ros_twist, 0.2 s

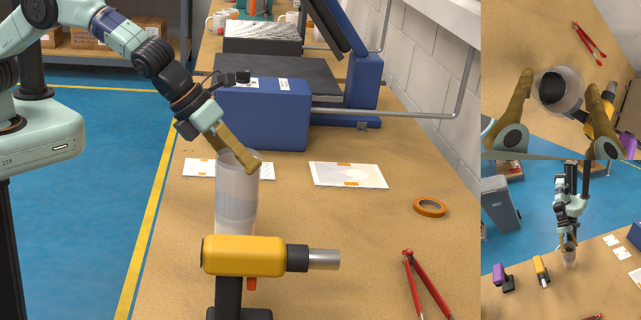R 505 228 1070, 48 44 -76, 87 -36 33, 89. Camera 1085 -384 1479, -62 65 -44, 71 70 6

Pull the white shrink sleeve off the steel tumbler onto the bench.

twist: {linear: {x: -0.001, y: 0.000, z: 0.179}, angular: {x: 0.00, y: 0.00, z: 0.00}}
gripper: {position: 0.082}
